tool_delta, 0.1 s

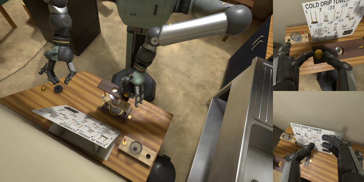R -268 598 347, -9 74 -67, -99 -1 12, 19, tips 0 -20 144, 23 18 146, 0 18 146, -23 102 129. L 16 708 350, -33 84 -43, -76 3 65, 23, tips 0 22 145, 23 -81 144, 0 -19 146, -23 -78 145. Base. Camera 1039, 8 89 46, 100 -9 0

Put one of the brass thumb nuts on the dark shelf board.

R500500500500500500501t500500500i500500500m500500500r500500500 L500500500499493500501t500501500i500500500m500499500r500500500 B500500500
